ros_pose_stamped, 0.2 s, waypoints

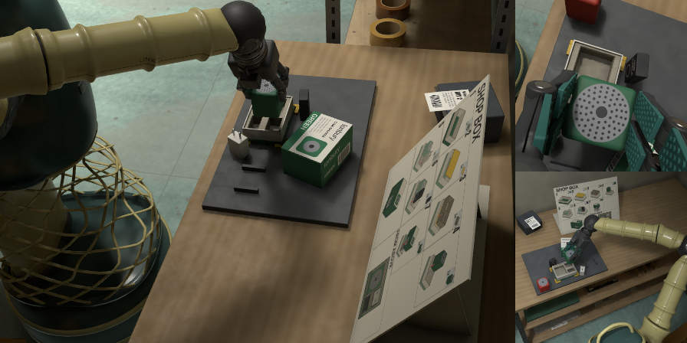R 685 -227 161, 8 46 -88, 98 -17 0, 56. Camera 814 -1222 928, -12 70 -71, 99 7 -10
pose: {position: {x: 0.6854, y: -0.2271, z: 0.1612}, orientation: {x: -0.743, y: -0.624, z: -0.186, w: 0.156}}
gripper: {position: 0.0557}

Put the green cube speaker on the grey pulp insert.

pose: {position: {x: 0.6824, y: -0.1920, z: 0.1476}, orientation: {x: -0.747, y: -0.617, z: -0.193, w: 0.156}}
gripper: {position: 0.0498}
